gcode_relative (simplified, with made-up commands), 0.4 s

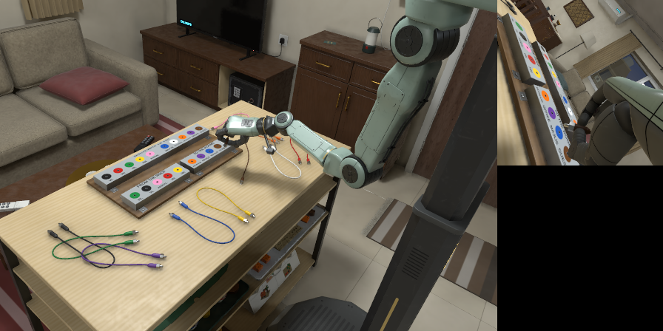R 669 -13 113, 59 -4 -81, 65 62 44, 0, tips 23 42 129, 25 67 131, 8 54 76, -13 51 67. Base. Camera -179 964 931, 49 -65 -58, -76 -64 9

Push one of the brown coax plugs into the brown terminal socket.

G91 G1 X14.6 Y-9.1 Z4.8 A-12.3 B-6.4 C8.7 S0.4
M100 (thumb) -0.2 0.8 -0.8
M100 (index) 0.0 -0.8 -0.6
